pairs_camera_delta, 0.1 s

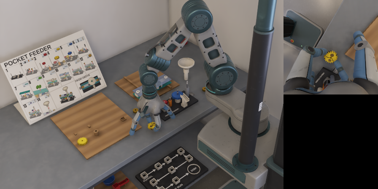R 46 125 1621, 8 78 62, -43 -54 73, 37, tips 0 -28 157, 97 0 156, 0 28 157, -97 0 156. Base. Camera 1148, -8 -78 -62

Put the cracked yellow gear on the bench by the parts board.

position x=+1 y=+13 z=+12 rotation rx=-0.1 ry=-0.4 rz=+0.5 grip=-14 thumb thumb_x=+0 thumb_y=+7 thumb_z=-3 index index_x=+0 index_y=+0 index_z=+0 middle middle_x=+0 middle_y=-9 middle_z=-3 | base forward=+0 left=+0 turn_left=+0.0
